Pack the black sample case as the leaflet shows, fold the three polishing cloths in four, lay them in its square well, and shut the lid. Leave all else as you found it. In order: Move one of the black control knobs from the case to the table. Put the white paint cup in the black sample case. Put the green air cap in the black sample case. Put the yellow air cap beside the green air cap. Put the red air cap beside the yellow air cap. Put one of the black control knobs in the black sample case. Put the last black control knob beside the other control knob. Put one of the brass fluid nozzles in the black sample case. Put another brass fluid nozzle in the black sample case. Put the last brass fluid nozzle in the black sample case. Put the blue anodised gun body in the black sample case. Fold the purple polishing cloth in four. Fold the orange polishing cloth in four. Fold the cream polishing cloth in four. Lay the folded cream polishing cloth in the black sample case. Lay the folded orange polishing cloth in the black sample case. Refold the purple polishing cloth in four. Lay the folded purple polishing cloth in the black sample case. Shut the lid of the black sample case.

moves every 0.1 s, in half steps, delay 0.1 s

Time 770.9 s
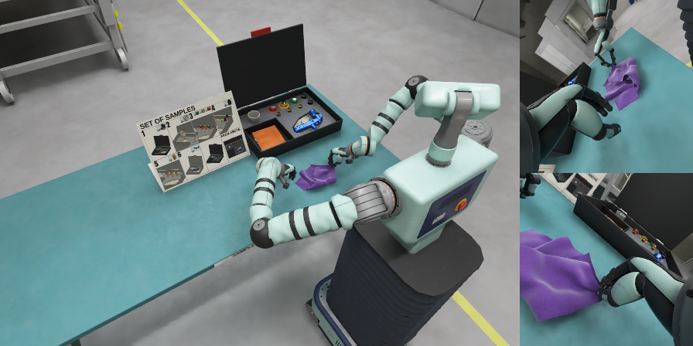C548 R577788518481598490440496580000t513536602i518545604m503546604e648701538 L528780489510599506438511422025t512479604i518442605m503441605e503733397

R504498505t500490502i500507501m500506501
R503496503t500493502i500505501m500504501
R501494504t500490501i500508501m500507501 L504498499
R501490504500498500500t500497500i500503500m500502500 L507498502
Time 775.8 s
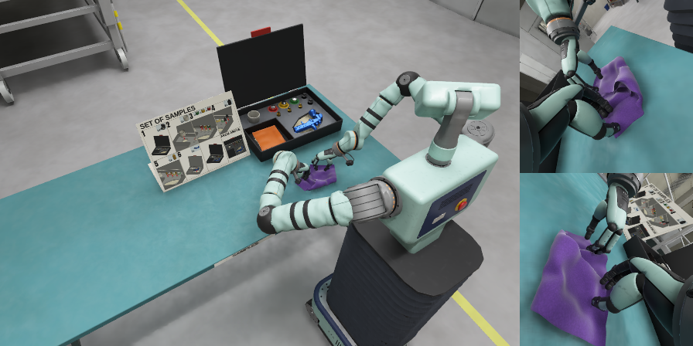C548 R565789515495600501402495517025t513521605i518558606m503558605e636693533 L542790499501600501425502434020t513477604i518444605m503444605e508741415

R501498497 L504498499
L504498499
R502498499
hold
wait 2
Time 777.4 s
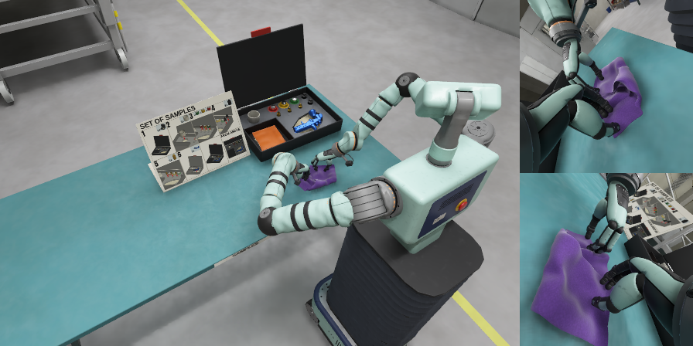C548 R564790515496600501402495517025t513521605i518558606m503558605e635693532 L543790499503600503425504434020t512477604i518444605m503444605e508742414

R506502498t501513497i499492498m500496499 L504500501t502482494i499510497m500506498
Rt502519494i499488496m500494498 L505500503t502486495i500509497
R506502498i499489497m500494498
R508500497i500492498 L504498501t500495499i500504499m500502500
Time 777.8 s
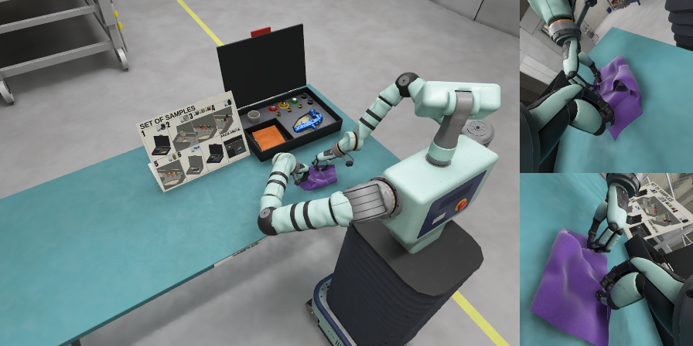C548 R565791515496600501402495517003t514535601i517549603m503553604e636694532 L543791500503600503425504434000t514461600i517453603m503451603e508742414

R508500497t501507498m500497500 Lm500502500
R502498499i500493498 L501496497t499511505i500497503m500499503
Rt500508497i500492498m500498500 Lt500505502i500498501m500498501
Rt500508497m500497500 Lt501495499i500504499m500502500
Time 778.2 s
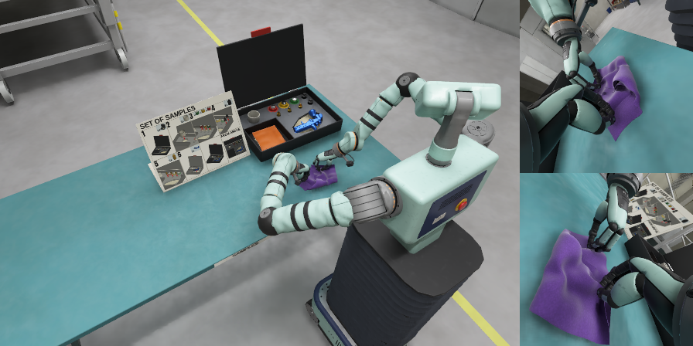C548 R565790515496600501402495517000t514537601i517549604m503549603e636694533 L543791500503600503425504434000t513462601i517453604m503452604e508742414

Rt501509497i499491497 Lt501486494i500509496m500505498
Ri499491497
Rt500507498i499492498 Lt499510503i500496502m500497502
Rt500503499i500494498 Li500495502m500495502
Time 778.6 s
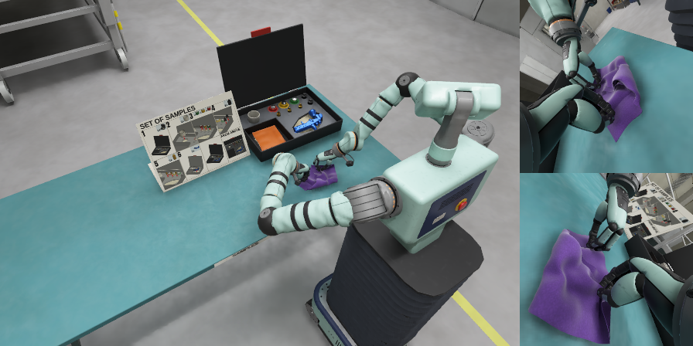C548 R565790515496600501402496517000t514537602i517548604m503548604e636694532 L543791500503600503425504434000t513460601i518454604m503455603e508742414

R502500499t500504499 Lt500512503i500492502m500493502
R502500499t501510496i500490496m501497499 L502494499501500497500t500509502i499492502m500494501
Rt501511495i500489496 L500490500503500497500t500510502i499493501m500494501
L499490498t500509501m500496500
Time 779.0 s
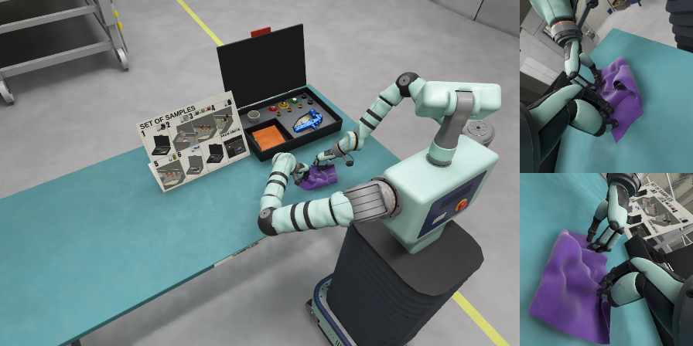C548 R565790515496600501402496517000t513537602i518548604m504546603e636694532 L543790500505600504425506434013t513472604i518446606m503447605e508742414

Lt500503500i500500499m500498500
Rt501511495 L499496496t500502500i501499500m500498500
Li501499500
L501500497t500501500
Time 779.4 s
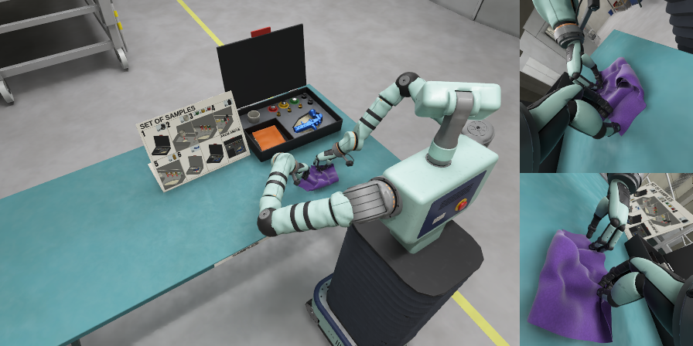C548 R565790515496600501402496517000t514537602i519548605m504546603e636693532 L542789499505600504425507434021t513477605i518444606m503444605e508742413

hold
L502500499
L502502499
Rm500498499
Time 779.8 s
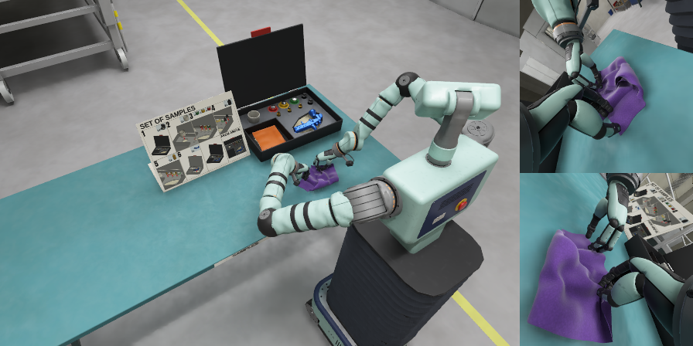C548 R565790515496600501402496517000t514537602i519548605m504546603e636693532 L542790499505600504425507434022t513478605i518443606m503443606e508742413

hold
hold
L502500499
L502502499
hold
L502504499
hold
hold
L502502499
hold
L502504499
Lt500501500
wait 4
L502504499501500497500i500502500m500501500
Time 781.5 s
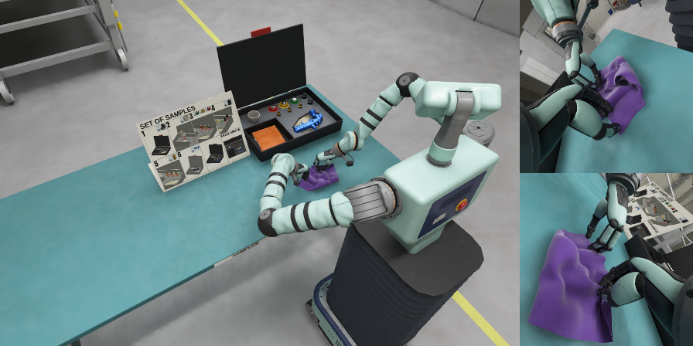C548 R565790515496600501402495517000t514537602i519548605m504546603e636694532 L542790499505600504425506434022t513478604i518443606m503443606e508742413

Lt500498500i500504499
L504504499t500492498i499507498m500503499
Lt501486497i499509497m500505498
hold
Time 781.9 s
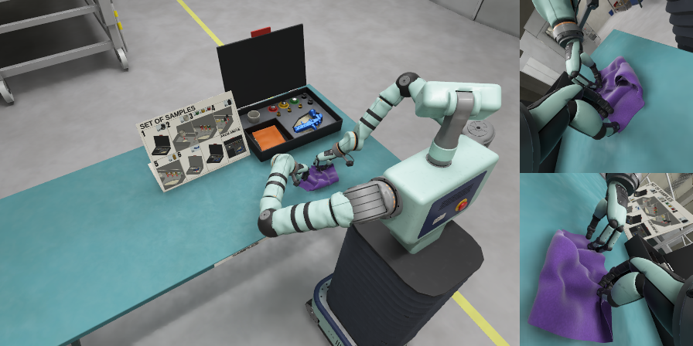C548 R565790515496600501402495517000t514537602i519548605m504546603e636694532 L542790499505600504425507434017t513476604i518448605m503445605e508742413

L503502501t501489497i500507498m500505499
Li500505499m500504499
L504500501t500498500i500502500m500502500
Lt500502501
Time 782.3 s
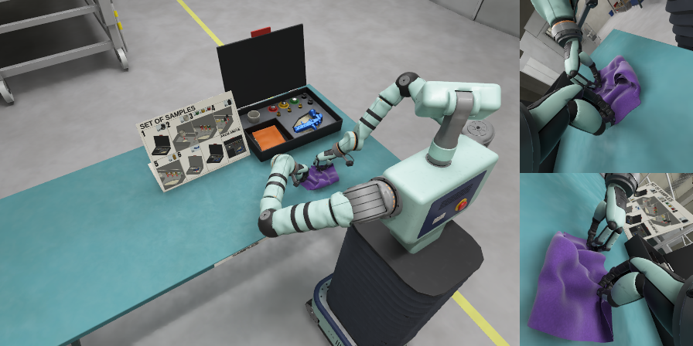C548 R565790515496600501402496517000t514537602i519548605m504546603e636693532 L543791499506600505425507434000t513463601i517455603m503451603e509743413

L502502499t500503502i500499501m500500501
Lt500505502i500498501
Lt500506502m500500501
L502504499i500498501
Lt500506502
L502504499t500508503i500495502m500498501
hold
L503504501t499509503i501495502m500499501
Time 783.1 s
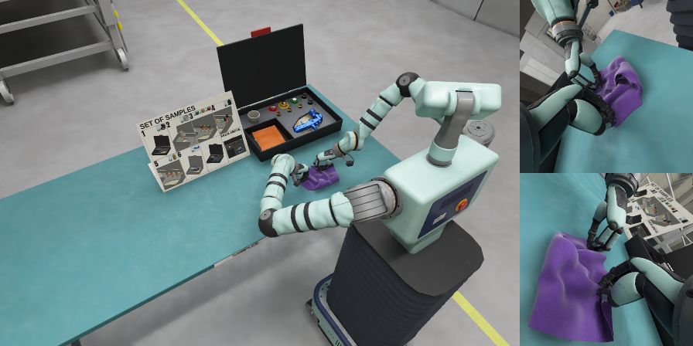C548 R565790515496600501402495517000t514537602i519548605m504546603e636694532 L543791500506600505425508434000t513465602i517454604m503451605e509743413

L504504501t500504502i500499501
Lt500496499i500504499m500503499
L502504499t501489496i500509497m500506498
Lt501491497
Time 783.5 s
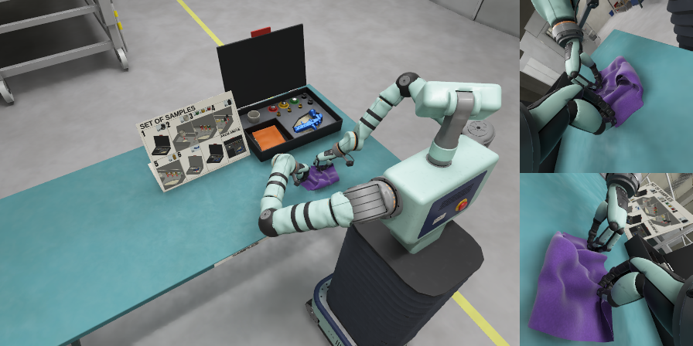C548 R565790515496600501402495517000t514537602i519548605m504546603e636694532 L543791500506600505425508434000t513465602i517454604m503452605e509743413

Lt501490496i499507497m500504498
Li499507497m500503499
L504502499t502493498i499506498m500502500
Lt501503503i500501502m500502502
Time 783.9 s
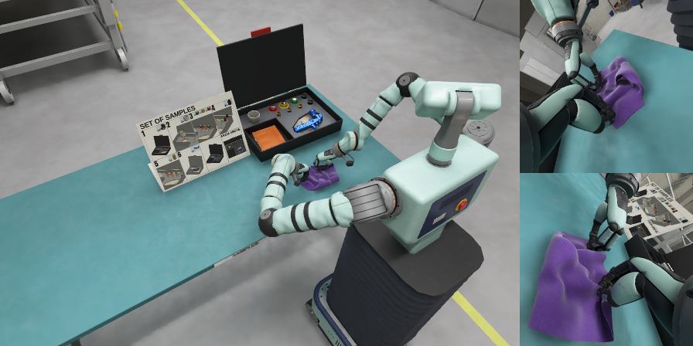C548 R565790515496600501402495517000t514537602i519548605m504546603e636693532 L543791500506600505425508434000t512462602i517456604m503456603e509743413

hold
L502504499t501500502i500503500m500504501
Lt501498501i500505499m500505500
Lt501496500
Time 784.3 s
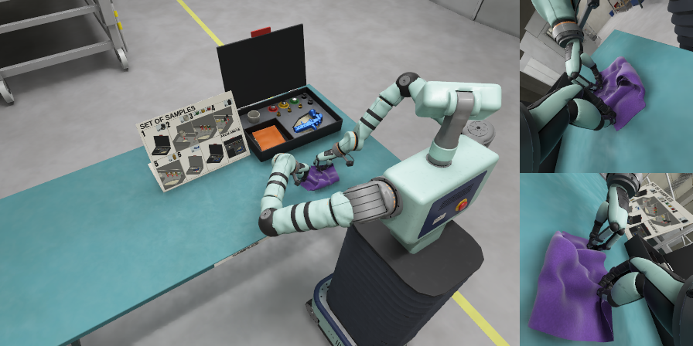C548 R565790515496600501402495517000t514537602i519548605m504546603e636693532 L544791500506600505425508434000t512463604i518456606m503458606e509743414

Lt501495498m501503498
Lt502487495i499510496m501506497
Lt503480492i498514494m501508496
Lt503480492i498514494m501508496
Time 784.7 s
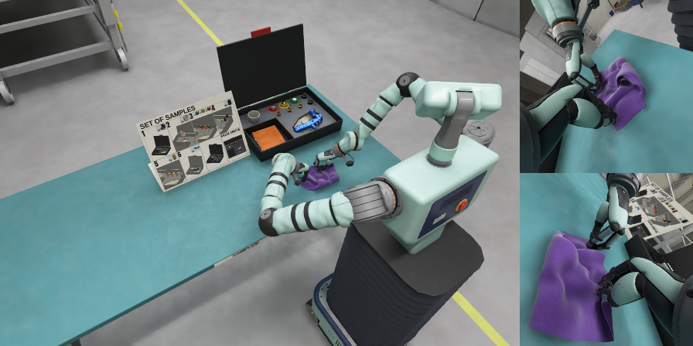C548 R565790515496600501402495517000t514537602i519548605m504546603e636694532 L544790500506600505425508434000t511462604i518459605m503460606e509743414

hold
hold
R504494499 L501500497t503484493i498511495
R505484496 L501494496t502492497i499504498m499501498
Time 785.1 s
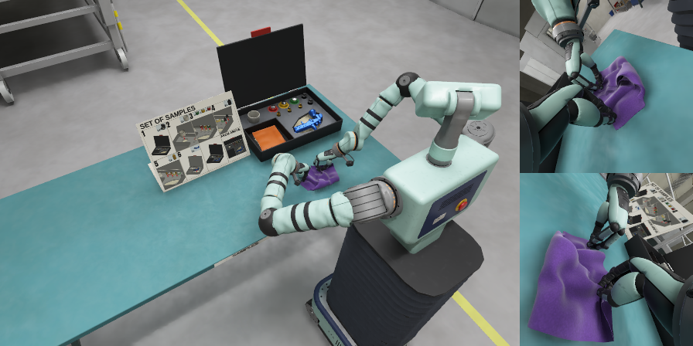C548 R565790515496600501402496517000t514537602i519548605m504546603e636694532 L543791500506600505425508434000t512461604i518460605m505460605e509743414

R507478496 L499488496t501504499i499496500m498496499
R508474497 L501484497t500508500i498493500m499494500
R511472496500502500500 L503484497t501507500i499497500
R515472495498504501500 L501484496501502502500t501507501i500495500m499494500
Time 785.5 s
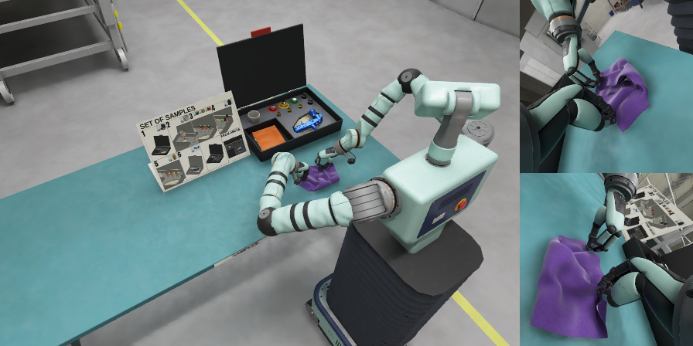C548 R566786515496600501402496517000t514537602i519547604m504546603e637690533 L543789500506600505425508434000t512465604i518455605m504456605e508742413

R517472494498506501500 L499486496501504502500t500506500i500495500m499494500
R518472496498506501500 L501488496498504501500t500505500i500495500
R518470498498506501500 L501490496498504501500t500505500i500495500m500495500
R520470496499506498500 L501490496499504503500
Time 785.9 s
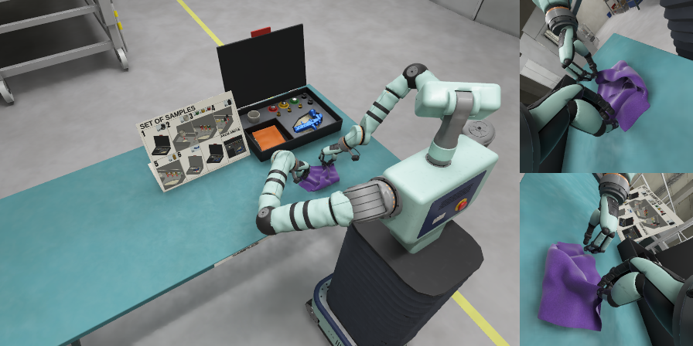C548 R569780514495600500402495522000t514537602i519547604m504546603e640685534 L543786499505600504423507436010t513472604i518449605m503450605e507740413

R520472496497508499500e507468496 L502488493t500505500i500495500m500494500
R520470496498508501500e509470497 L502488493499502503500t500503500m500497500
R521470493498506501500e513478500 L500490494t500506500i500495500m500495500
R520472496497506499500 L501492496498504501500t500503500i500497500m500498500
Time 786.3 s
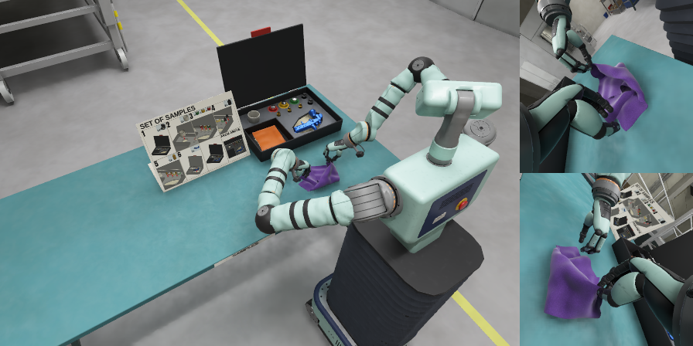C548 R574774513495600499404496527000t514537602i519547604m504546603e643679533 L542785498503600503422505438019t513476604i518444605m503444605e506738413

R516472497499506498500 L499488496t500506500i500495500m500495500
R516478497500506500500 L501490496t500505500i500495500m500495500
R513482496498504501500 L503492495501502502500
R509486497
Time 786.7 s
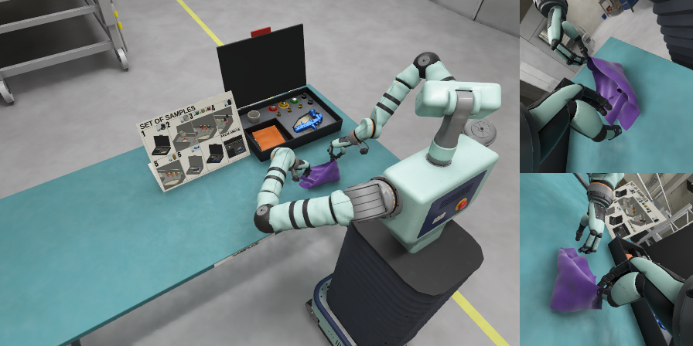C548 R577768512495600498405496531000t514537602i519547604m504546603e646674533 L542783497503600503421504439031t513482604i518438605m503439605e505737413

R506492498 L502496499
L502496499
R502496499
hold
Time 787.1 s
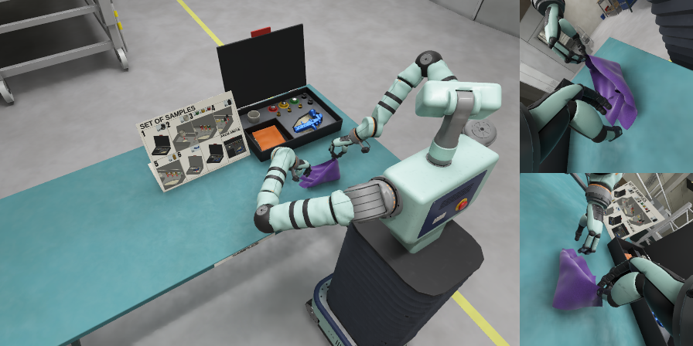C548 R577767512495600498405496532000t514537602i519547604m504546603e647673533 L542783497503600503420504440033t512483604i518437605m503438605e505737413

hold
R502496499500502500500 L502496499498500501500t500501500m500499500
R505482503500506500500 L499490498497492497500
R506466504498508501500 L496484495496484493500t500502500i500499500m500499500
R506458504498508501500 L496482493494480494500
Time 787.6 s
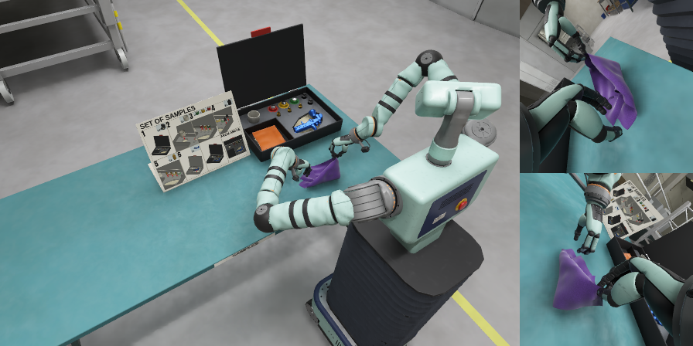C548 R578766513495600498406497534000t514537602i519547604m504546603e648671533 L542782497504600502422504437034t512484604i518437605m503437605e505736413

R506458504498508501500 L496484493494480494500i500498500m500499500
R506460506497510499500 L494484496494480494500
R504460507497510499500e506456479 L494482496494480494500t500501500m500499500
R504460507498510501500 L494482496494482494500
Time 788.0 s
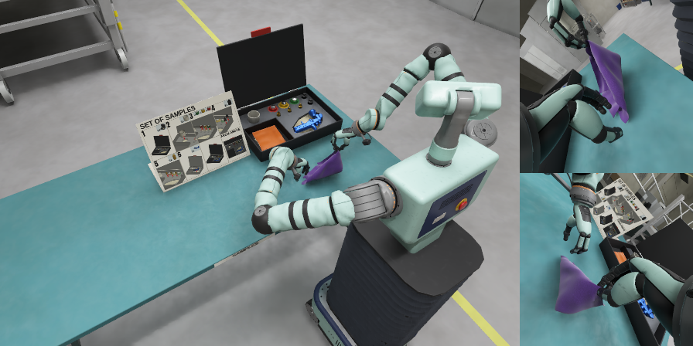C548 R579757514495600496408497540000t514537602i519547604m504546603e651663530 L540779496509600498433504426037t512485604i518436605m503436605e503734410

R506460506500510500500 L494482496494482494500t500502500i499499500m500499500
R506458506499508498500 L496482495494480494500
R507458508497508499500 L496482495493480492500i500498500m500498500
R506460511498508501500 L497482499495480491500i500499500
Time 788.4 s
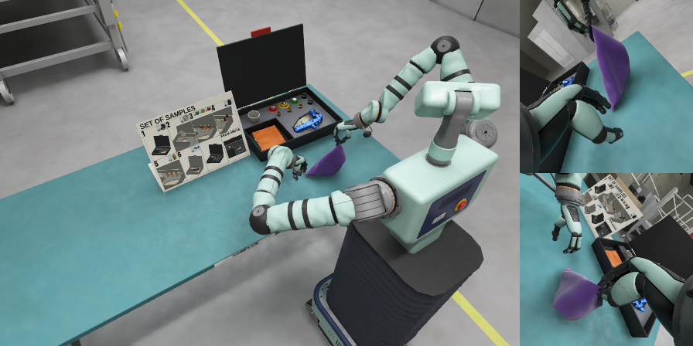C548 R579750516495600496411498546000t514537602i519547604m504545603e653654525 L539776495514599495443504418039t512486604i518435605m503435605e502731408

R506462513498508501500 L498482501494480489500t501502500i500498500m500498500
R506460517498508501500 L498482501494482487500i500499500
R506460517500508500500 L499480503496482487500t500502500i500498500m500499500
R508460516500508500500 L499480503496480489500
